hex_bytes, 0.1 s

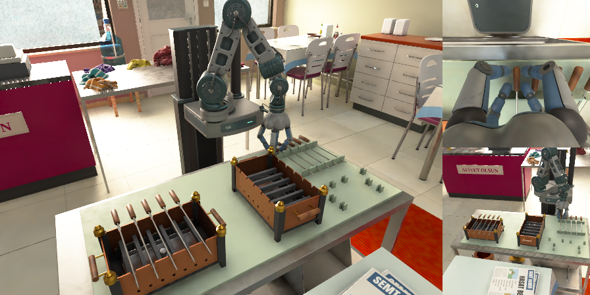R 200 583 1044, 0 100 0, 96 0 -29, 36, tips 0 -27 157, 27 0 158, 0 28 157, -27 0 157. Base. Camera 623, -2 49 87, 100 3 0

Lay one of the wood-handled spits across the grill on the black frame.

800800800800800800C66800800800800800800800800800800800800800800800
